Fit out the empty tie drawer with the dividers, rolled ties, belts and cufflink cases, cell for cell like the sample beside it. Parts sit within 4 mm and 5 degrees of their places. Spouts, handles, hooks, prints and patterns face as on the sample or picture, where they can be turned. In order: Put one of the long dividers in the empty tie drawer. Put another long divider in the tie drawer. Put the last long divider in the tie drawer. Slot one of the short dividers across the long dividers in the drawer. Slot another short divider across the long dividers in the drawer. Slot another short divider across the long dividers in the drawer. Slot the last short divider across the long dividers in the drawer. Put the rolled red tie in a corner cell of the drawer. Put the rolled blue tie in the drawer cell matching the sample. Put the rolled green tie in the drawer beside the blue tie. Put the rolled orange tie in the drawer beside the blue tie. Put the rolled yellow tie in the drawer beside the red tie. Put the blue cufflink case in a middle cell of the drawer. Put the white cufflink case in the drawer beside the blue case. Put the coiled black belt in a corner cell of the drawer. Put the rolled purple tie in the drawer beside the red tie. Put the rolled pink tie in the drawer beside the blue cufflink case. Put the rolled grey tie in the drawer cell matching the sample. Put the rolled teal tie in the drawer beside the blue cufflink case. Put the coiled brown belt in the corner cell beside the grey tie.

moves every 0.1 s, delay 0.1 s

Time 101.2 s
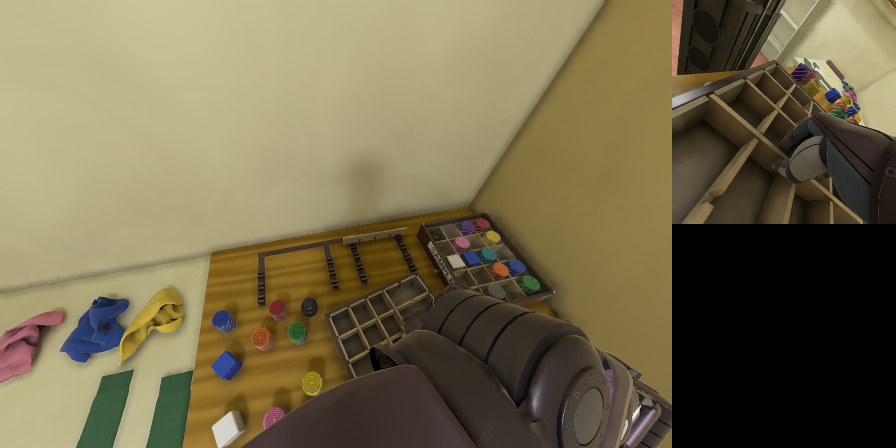C552 R555678288497600500409497458000t512533604i519545605m505545605r491537547l482536543e593597251

hold
hold
Rt504526487i498487494m499488493
R499504500t501509497i499495498m500495498
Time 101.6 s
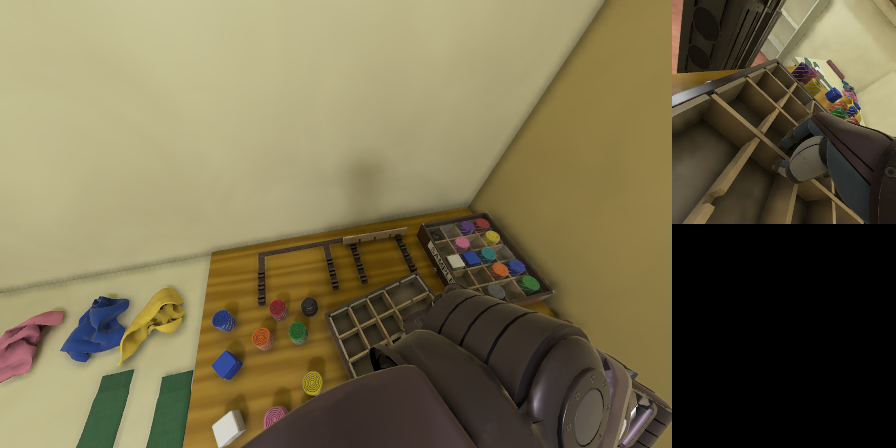C551 R555679289497600500409497458000t512532604i519544605m505545605r491537547l482536543e593598251

Rt500499500i499501500m501501500
R500503500t500497500i498503500m501503500
R500497500t500496500i500505500m500505500
R499487501500500499500t500495500i500507500m500507500r500498502l500498502
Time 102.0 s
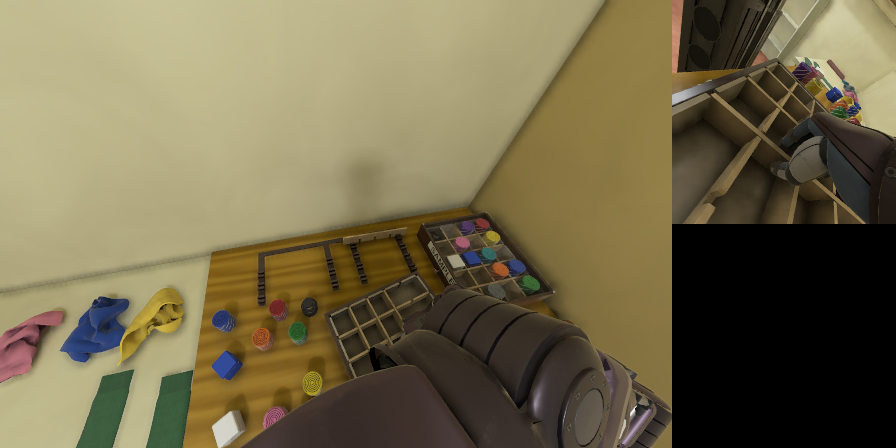C552 R555679288497600500409498458005t512529604i519547605m505547605r491537547l482536543e593598251

R498477503500501498500i500506500r500499503l500499502
R496472508500504498500t500496500i500505500m500505500r500499504l500499503
R494477518500510498500
R492486530500517499500r501498503l501498503
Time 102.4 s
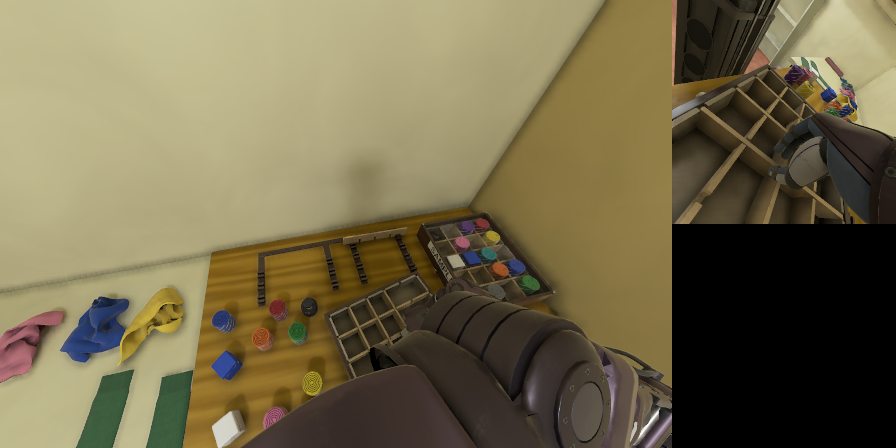C552 R554670290500600500408500461017t512524604i520554605m505554605r491535551l482534546e596594250

R489495544500524500500r501498503l501498503
R487500554500530500500r500499504
R485502561500534500500r500500502
R484503563500535500500l500501501
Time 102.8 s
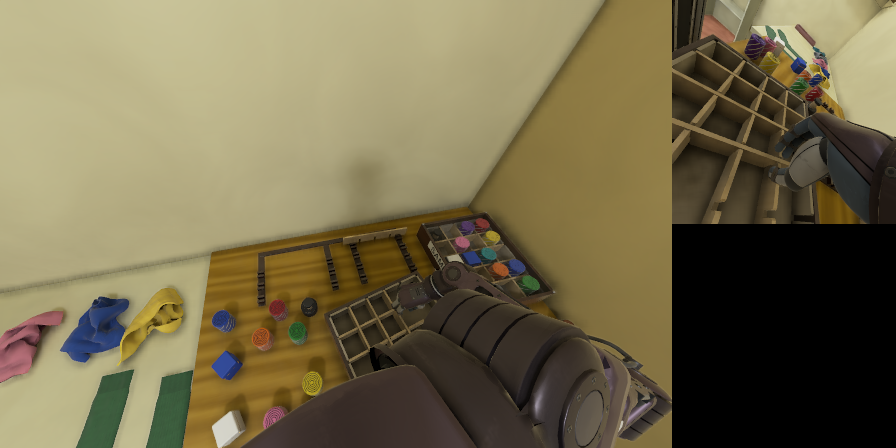C552 R550667308500600500400500494019t512523604i520555605m505555605r492533555l482532549e594597254

R484503565501536500500
R484502564501536500500e477522524
R484502565501536500500e474522526
R484502565501536500500e470522529
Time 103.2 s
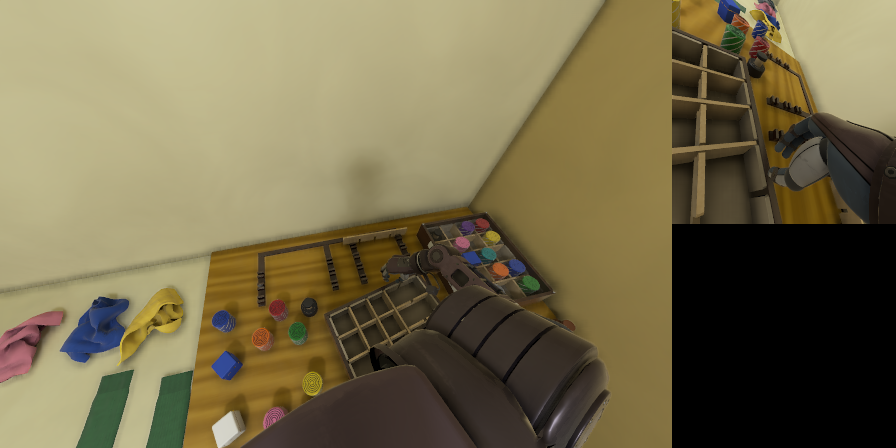C552 R545668333500600500409500541019t512523604i520555605m505555605r492533555l482533550e586605264

R484503565501536499500e466520531
R484503564501536499500e460519533
R484502563501536499500e455517535
R485502561501534500500e452513537
